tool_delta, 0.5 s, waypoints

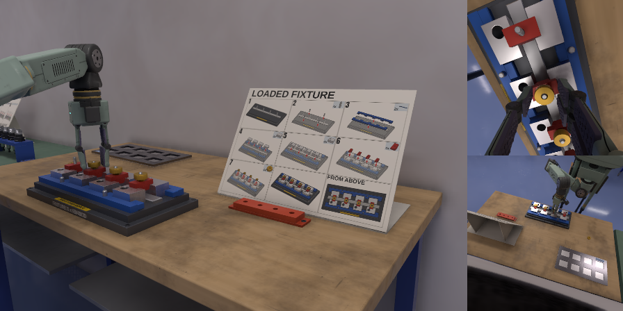R -354 205 895, 0 100 0, 85 0 53, 38. Base. Camera 1164, 0 22 98, 100 2 0

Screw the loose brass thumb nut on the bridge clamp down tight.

R500500500500500375500 B500500500
